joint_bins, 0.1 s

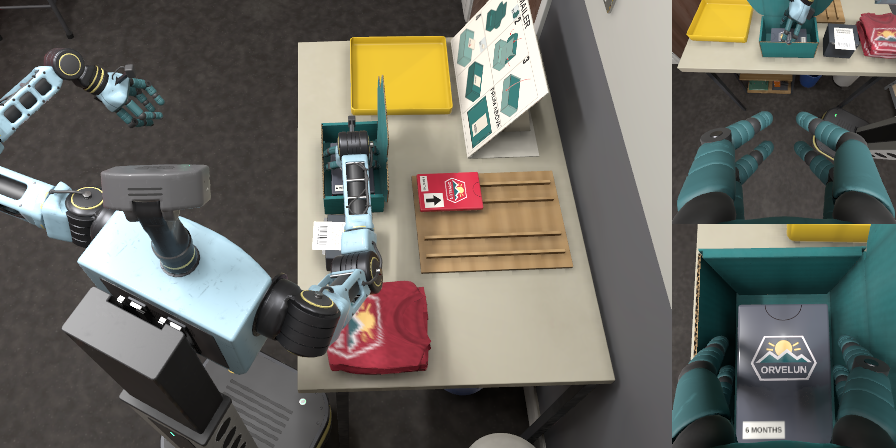R joints 42 2 -34 68 23 -77 91, 624 -40 853, 38 21 -90, 49 -87 0, 112, tips 18 -66 131, 19 65 131, -19 65 132, -19 -66 131. L joints 72 107 -67 115 130 -68 34, 401 360 1079, 33 -57 -76, -87 -50 0, 23, tips 19 20 131, 19 -19 131, -19 -20 131, -19 19 131. Torso joints 710. Base. Camera -274 -495 2328, 42 24 -87, 46 -89 -2

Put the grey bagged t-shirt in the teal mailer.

130 128 128 128 128 125 128 224 128 132 129 128 121 130 128 121 130 128 136 130 128 128 128 128 128 128 128 54 128 128 128 128 128 128 128 128 128 128 128 128 128 128 128 128
